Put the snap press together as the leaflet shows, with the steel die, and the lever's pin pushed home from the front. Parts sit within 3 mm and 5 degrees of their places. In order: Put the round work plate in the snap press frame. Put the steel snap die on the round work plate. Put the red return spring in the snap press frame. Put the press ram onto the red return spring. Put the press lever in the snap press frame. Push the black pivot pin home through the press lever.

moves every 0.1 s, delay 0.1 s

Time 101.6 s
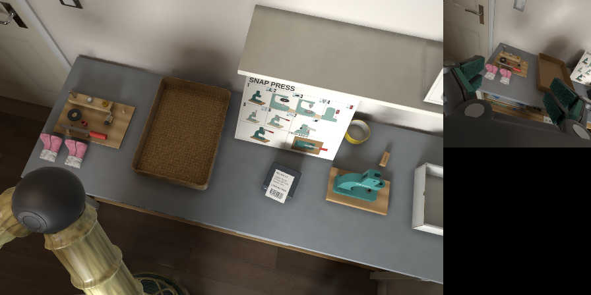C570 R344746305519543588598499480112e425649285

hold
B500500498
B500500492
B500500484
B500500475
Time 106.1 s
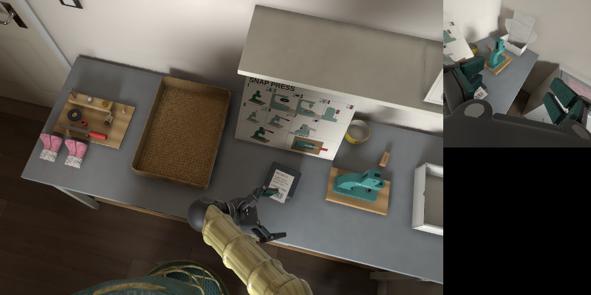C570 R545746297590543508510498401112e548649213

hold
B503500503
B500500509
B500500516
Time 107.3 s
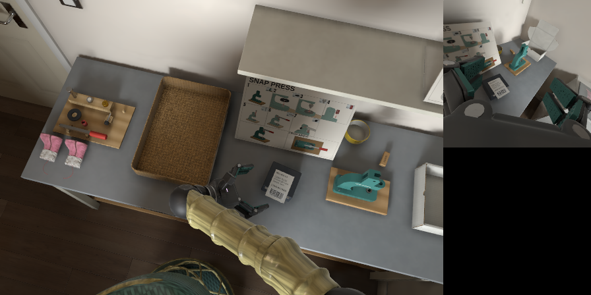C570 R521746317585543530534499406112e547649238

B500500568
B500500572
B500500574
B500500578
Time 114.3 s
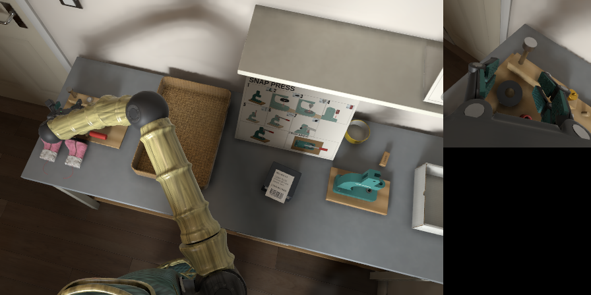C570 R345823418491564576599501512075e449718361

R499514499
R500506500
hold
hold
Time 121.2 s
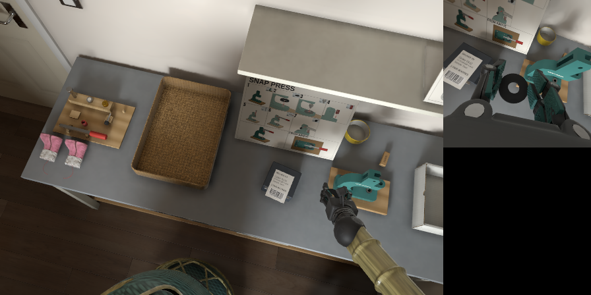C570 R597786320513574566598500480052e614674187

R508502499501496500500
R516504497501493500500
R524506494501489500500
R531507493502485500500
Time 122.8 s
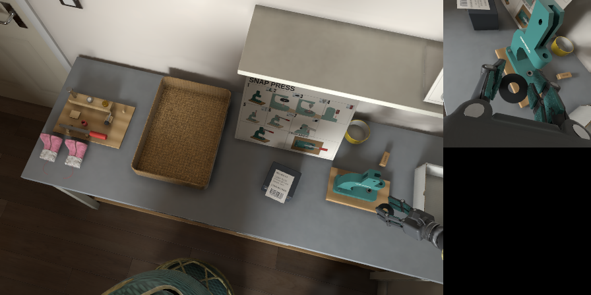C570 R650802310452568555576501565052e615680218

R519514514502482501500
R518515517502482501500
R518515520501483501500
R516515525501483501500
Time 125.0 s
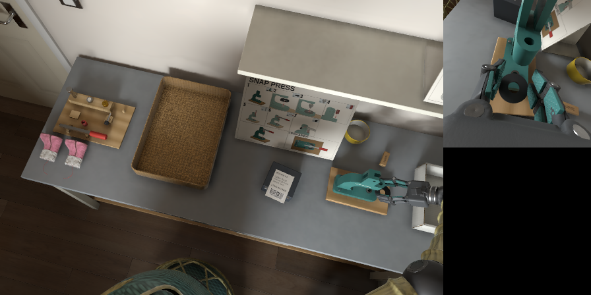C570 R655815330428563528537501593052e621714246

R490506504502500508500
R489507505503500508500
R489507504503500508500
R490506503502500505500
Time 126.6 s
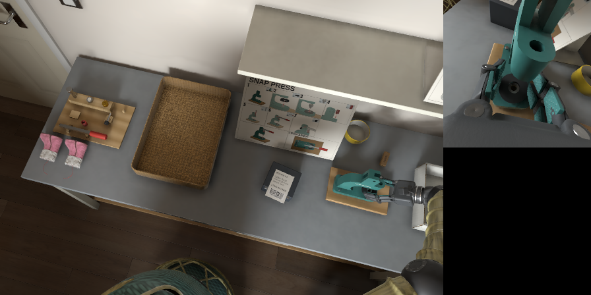C570 R645821333426561529536500593052e619713249

R499500500
hold
hold
hold
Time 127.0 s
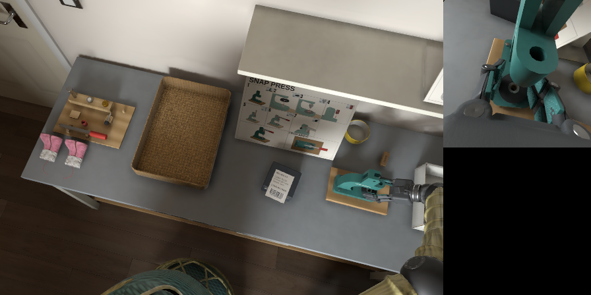C570 R645822333429565528537499593052e619711249

R499500500500500500519
hold
hold
hold
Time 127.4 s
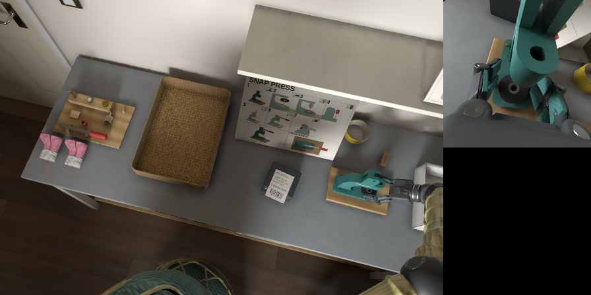C570 R645822333429565528537499593072e619711249

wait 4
R499500501
hold
hold
hold
R504498498
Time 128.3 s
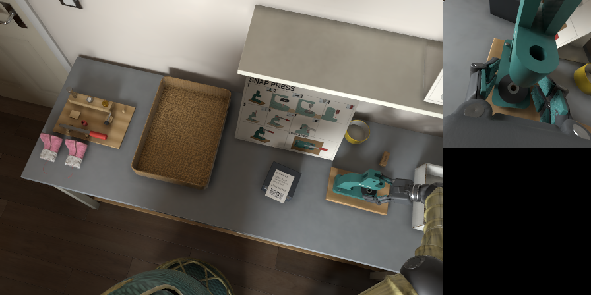C570 R645822334429565528537499593072e619712249

R509497496
R515496494
R518495493
R521491490500501500500
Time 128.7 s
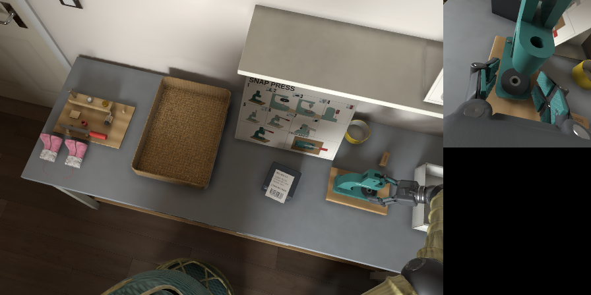C570 R651820331429565528537499593072e620713248

R522485486500502500500
R518473480500506500500
R509463475500509500494
R497457473501511501500
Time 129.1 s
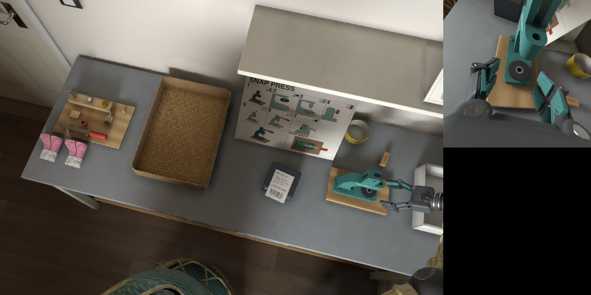C570 R658810323432564534544499590071e622706238

R485458473500512501489e491447460
R473464475500512501500e486445460
R464470479500512501496
R457478483500511501500
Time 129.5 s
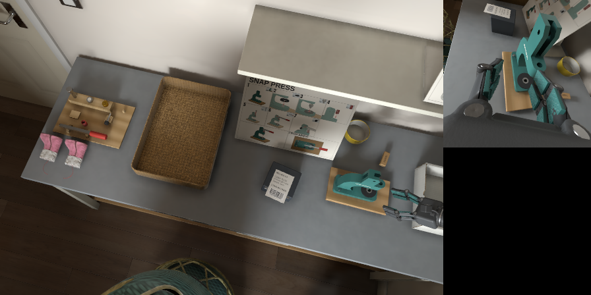C570 R648795313438563547560499580056e616683221

R452484487500511500495
R449489494500511501500
R448491502500511501495
R449494512500512501500
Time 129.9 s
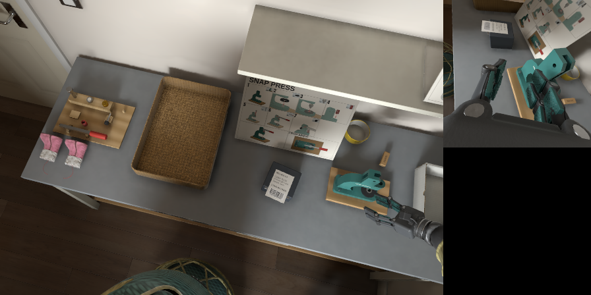C570 R624789311448562558574499567046e609668208

R452495519500512500495
R455496525500513500500
R457496530501513500500
R458497533501513501500
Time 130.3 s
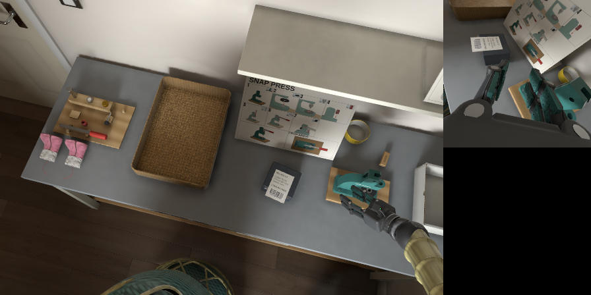C570 R607788320458562567585499553041e605663205

R459498534501513501500
R459498534501513500500
R458499532501513500500
R464499526501511500500
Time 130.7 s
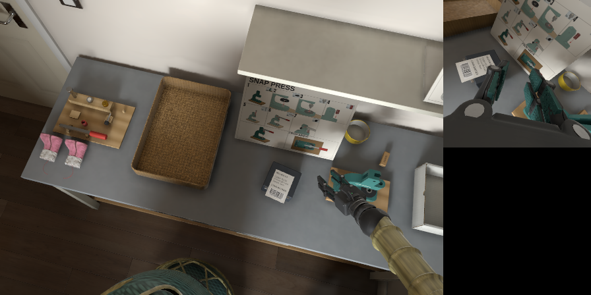C570 R589787335472561574593500536041e611671204

R472499520501508501500
R477499517501507501500e542569484
R475499519501508500500e534564496
R470498524502509500500e522549515
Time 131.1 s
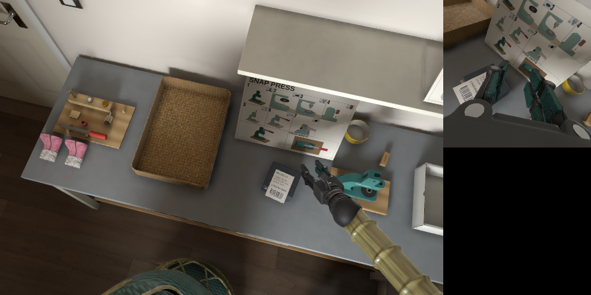C570 R578787342481561576597500525041e627695199

R467496528502511500500e510531532
R467497527502511500500e504522537
R470498523502509500500e501519536
R480499517502506501500e500514526
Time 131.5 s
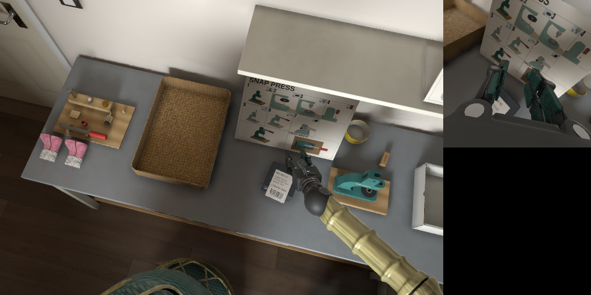C570 R565786353493560580600499510041e629705214

R488499511502504501500
R493499506
hold
hold
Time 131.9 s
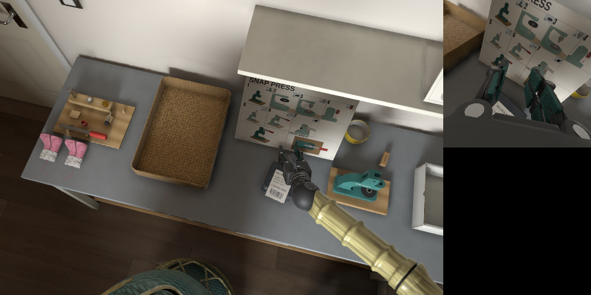C570 R561786356495559581600500506041e629707218

hold
hold
R500500500
R501500500
R502500499
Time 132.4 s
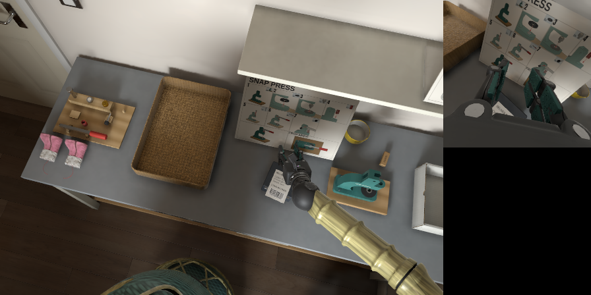C570 R561786356495559581600500506041e629707218

hold
hold
hold
R498500501
B500500505
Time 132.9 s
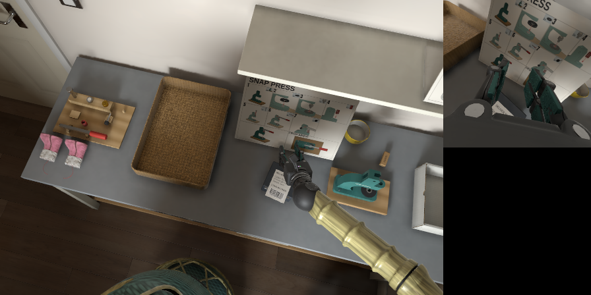C570 R562786356495559581600500506041e629707218

B500500514
B500500524
R499500502 B500500534
R498500502 B500500543
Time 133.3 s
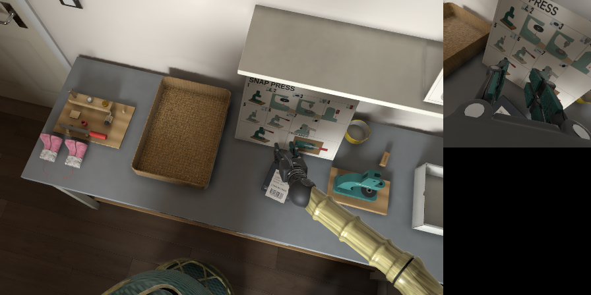C570 R554786361491558581599500511041e628707230

B500500550
B500500558
R499500500 B500500565
B500500571
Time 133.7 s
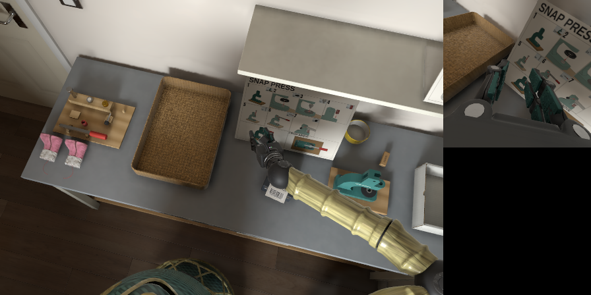C570 R529786375478559578596500527041e622707259

B500500576
B500500579
R499499500 B500500581
B500500582
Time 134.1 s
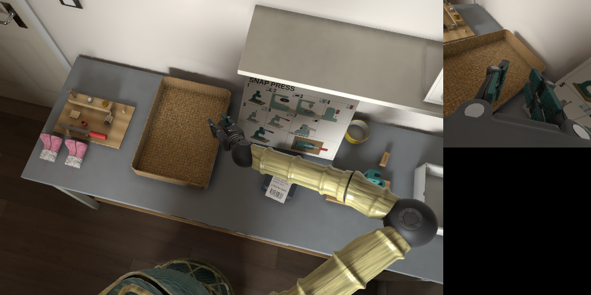C570 R489786388461559571588500548041e606707296

R499500500 B500500582
B500500580
R500499499500499500500 B500500579
B500500574
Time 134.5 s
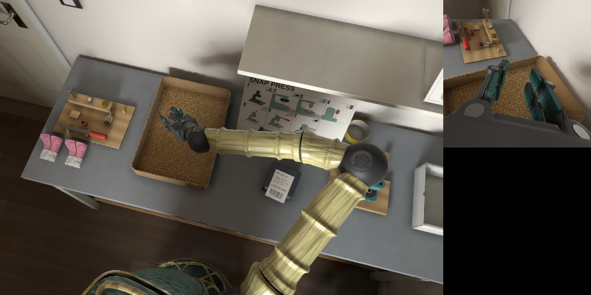C570 R444786391445559559573500568041e580707330

B500500569
B500500563
B500500557
R500500500 B500500549
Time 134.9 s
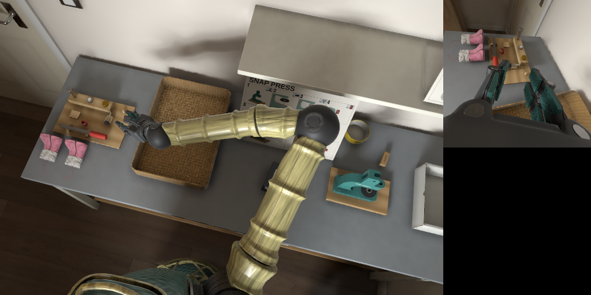C570 R408786385434559547558500582041e555707352

B500500540
R501500500 B500500531
B500500522
R501499500500501500500 B500500513
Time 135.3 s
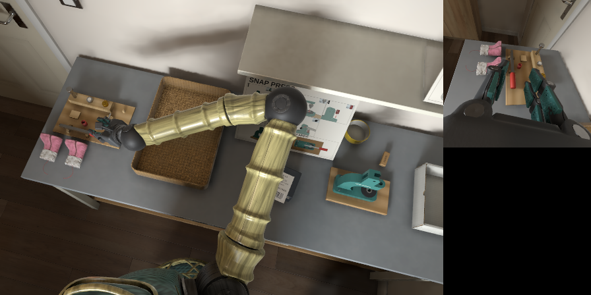C570 R389786379429559539548500587041e541707361

R502499500
hold
hold
hold
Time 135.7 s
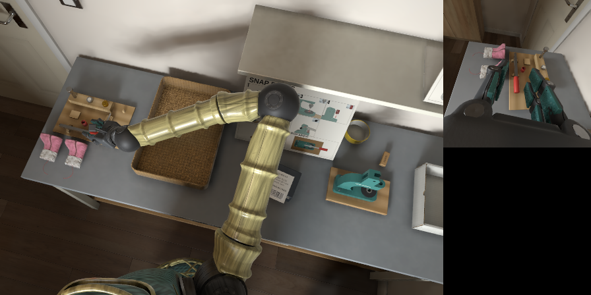C570 R387786378429559539548500588041e539707362

hold
hold
R499501502500502499500
R497502505499504498500
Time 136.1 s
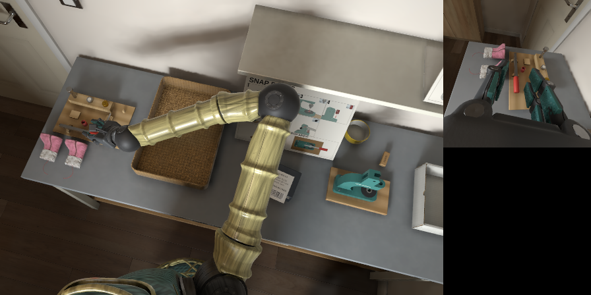C570 R387786378429559539548500588041e539707362

R494503509498507497500
R492505513497511495500
R490507517496514494500
R488508520496516493500
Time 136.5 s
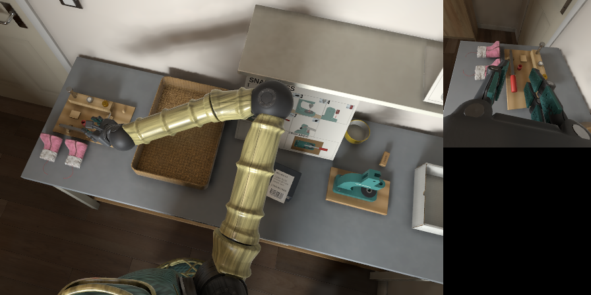C570 R385788383438564545559501581041e529703363

R488508521495517493500
R488508521495518494500
R488508521495518495500
R488509520495517495500
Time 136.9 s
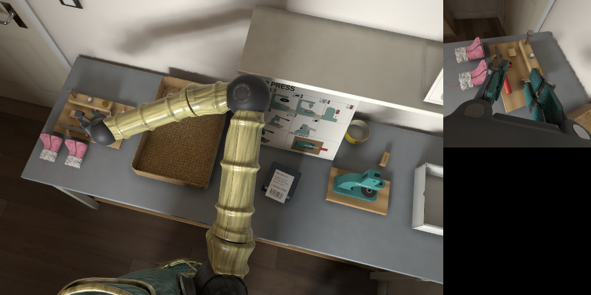C570 R380791392456573553577500564041e513699364

R488508521495518496500
R488508521495518496500
R487508521495518497500
R487508521495518497500
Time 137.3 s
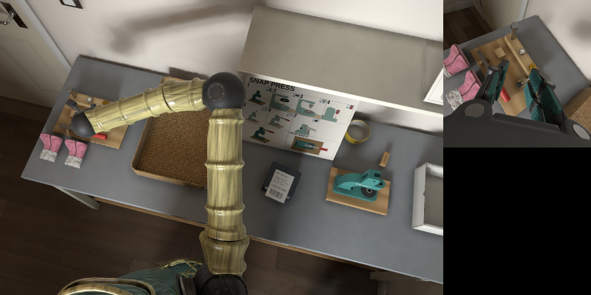C570 R375795401475579555591500541041e497700365

R488508521494517498500
R488508521494517498500
R488510521494517499500
R487511521494518499500
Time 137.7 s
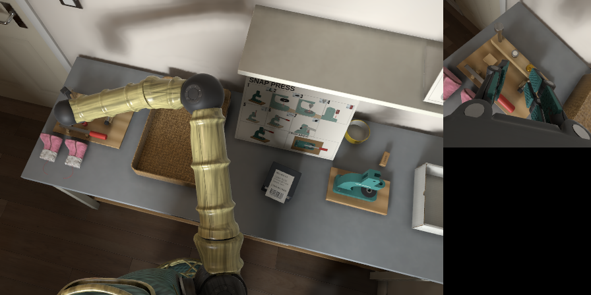C570 R370799410491585552599500517041e484705366

R488511520493518499500
R488510519493517500500
R488511520493516501500
R488514519493516501500
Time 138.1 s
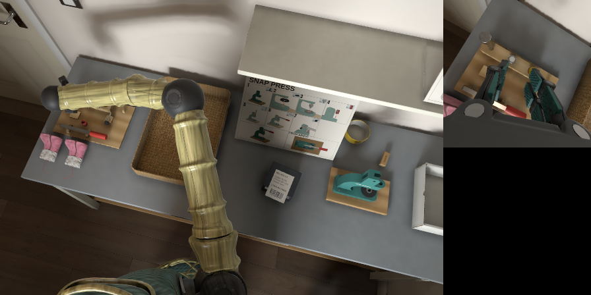C570 R365804419504591542600500490041e471713367

R490522516494513501500
R492528511496509501500
R496524506498505501500
R499516502
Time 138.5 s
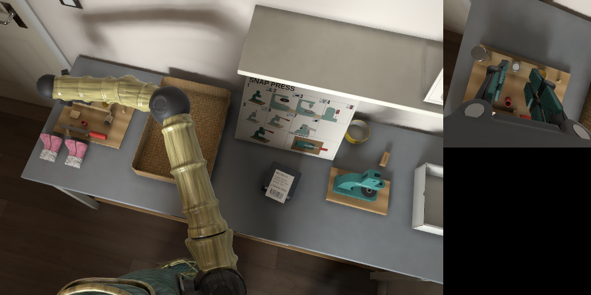C570 R361814425510594533596500473041e463724368

R501507500
hold
hold
hold
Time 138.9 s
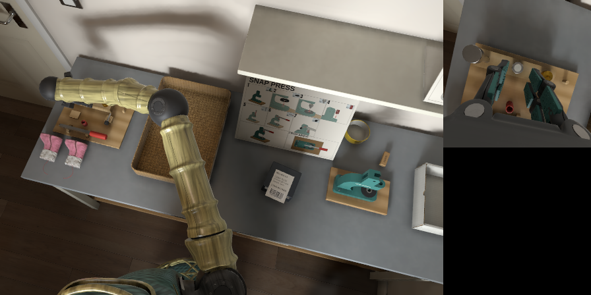C570 R361817426509594533596500473041e463725368

R500500500500501500500
hold
R499504499
R499509499
R499515498
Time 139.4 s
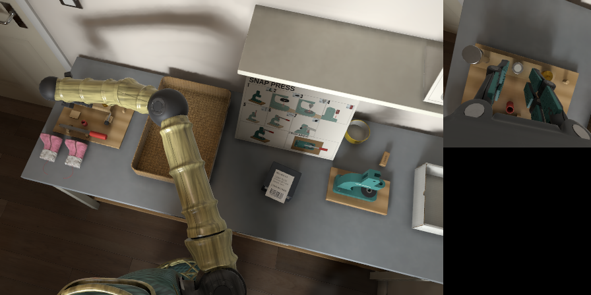C570 R361818425509594533596500472041e462726368

R499518498
R499516498
R499511499
hold
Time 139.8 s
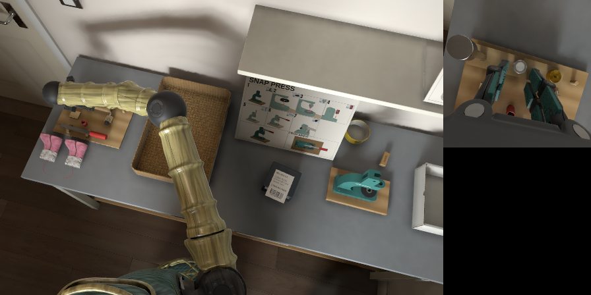C570 R360825425510594533596500472041e461729368

hold
R500500500
R500500500500500500460
hold
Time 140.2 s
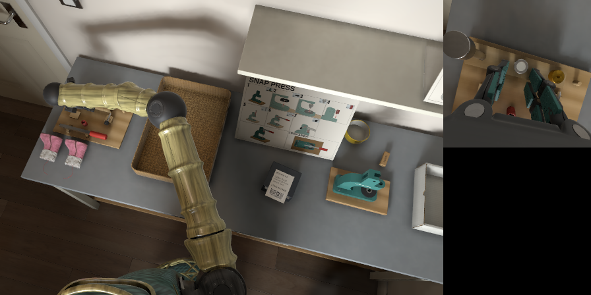C570 R360825425509594533596500472040e461729368

hold
hold
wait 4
R499500499
hold
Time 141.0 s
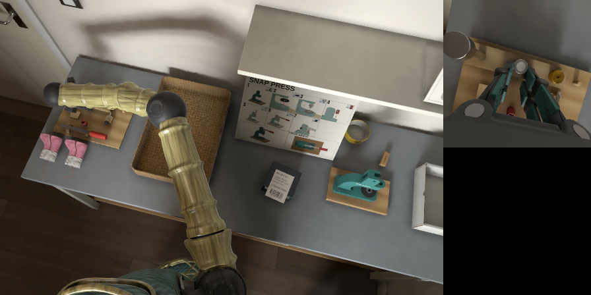C570 R360825425510594533596500472023e461729368

hold
hold
R500495500
R500489500
R500481499
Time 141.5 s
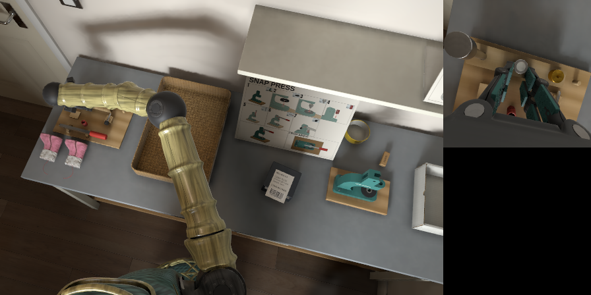C570 R360823425509594533596500472023e461728368

R502475498500499500500
R510470494501494499500
R520468489502489499500
R527474484502485500500
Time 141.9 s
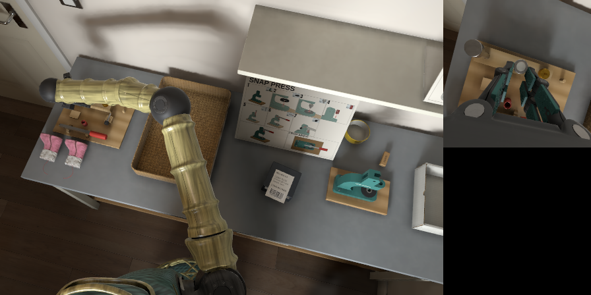C570 R364812422507593535598500480023e469719368

R531482482501483500500
R531488482501482499500
R531489482501482499500
R531489481501482500500
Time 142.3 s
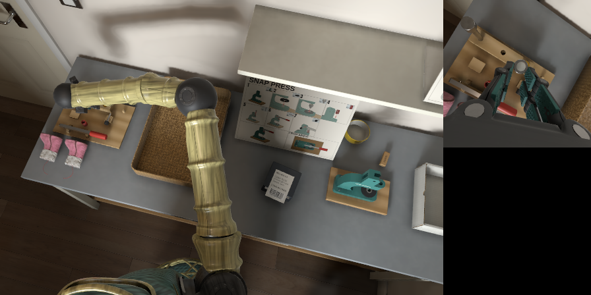C570 R377805414498592539600500506023e489710369

R531488482501482501500e550492500
R531490482501481500500e550495499
R531490483501481500500
R530491482501482500500
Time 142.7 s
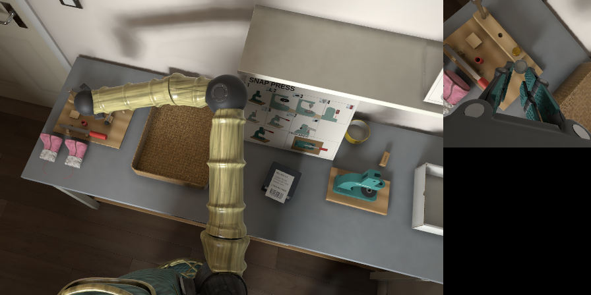C570 R390800407486591539594500534023e510706368

R530490482500482501500
R530491482500482501500
R530492483501481501500
R530492483501481501500
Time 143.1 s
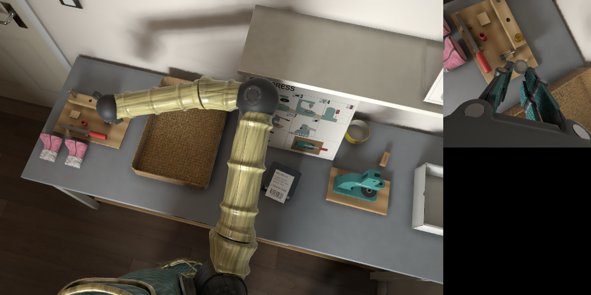C570 R403796399475590536582500558023e531706364

R531491482501482501500
R531491482501482501500
R530491482501481501500
R530491482500481501500e547514484
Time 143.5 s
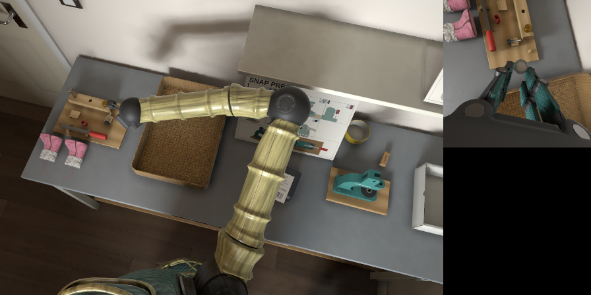C570 R416793391464589529563500578023e551708357

R530491483500482502500
R530491483500482502500
R529491482501482502500
R526492484501484502500
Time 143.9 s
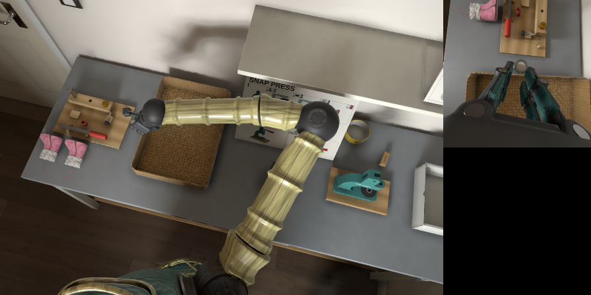C570 R429789383455587520539500592023e571715349

R522493487500486501500
R516495491499490501500
R509498495499494500500
R504499498
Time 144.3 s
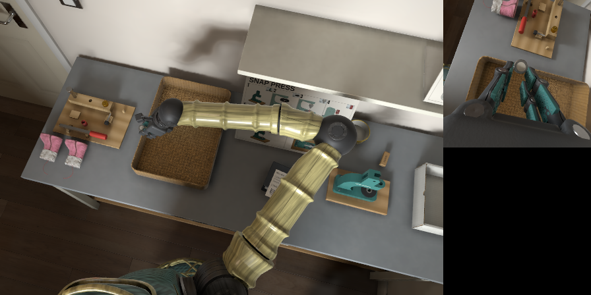C570 R437787379451587512525500597023e580719343

R500499500500499500500
hold
R500500500
hold
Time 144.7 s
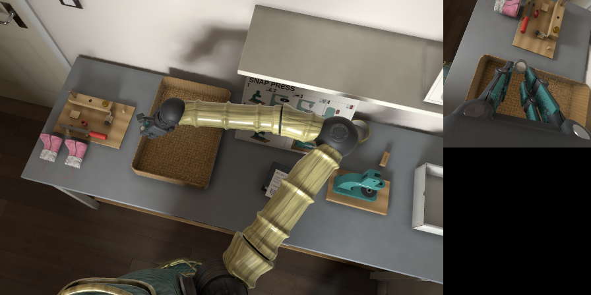C570 R437787379451587512524500597023e581719343

B500500496
B500500487
B500500477
B500500467
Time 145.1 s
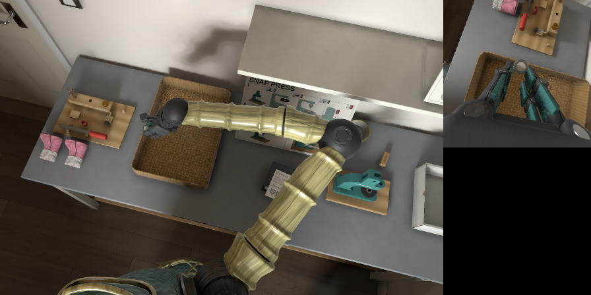C570 R443787379452587514527500596023e585719338

R501499499 B500500458
B500500450
R501499499 B500500443
B500500436
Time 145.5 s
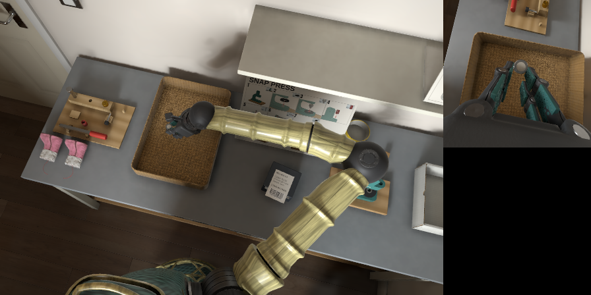C570 R468787379454587520541500591023e603720318

B500500430
R500499500500501500500 B500500425
B500500422
R500499499 B500500418
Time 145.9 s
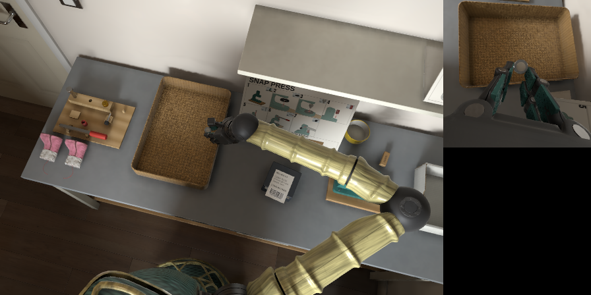C570 R505787372460587530561500580023e623720283

B500500417
B500500418
B500500420
B500500422
